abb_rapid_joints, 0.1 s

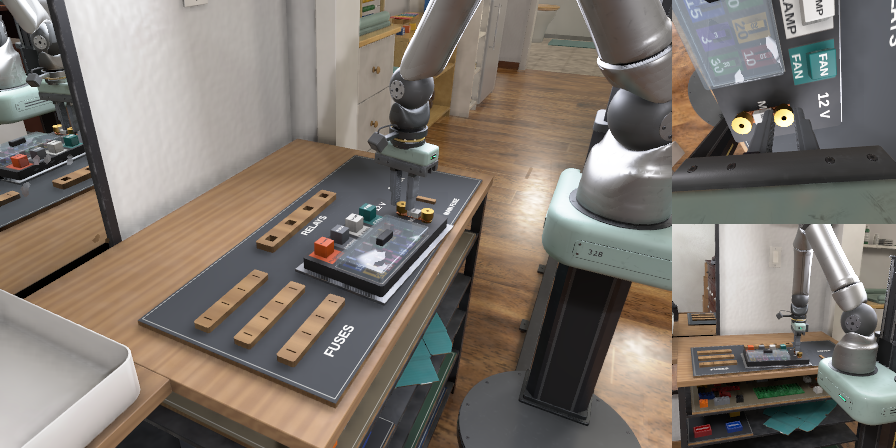R joints 53 29 -32 131 34 27 79, 99 -369 68, 0 0 -100, -20 -98 0, 23. Torso joints 481. Base. Camera 948 -71 521, -77 -41 -49, -47 88 0
MoveAbsJ [53.1,29.2,-31.7,131.4,34.3,27.4,78.8], vmax, fine, tool0;
g_MoveTo 22.6;
Set_torso [480.8];
Set_base [0.0,0.0,0.0];

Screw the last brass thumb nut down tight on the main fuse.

g_MoveTo 37.6;
Set_base [-0.1,0.0,0.0];
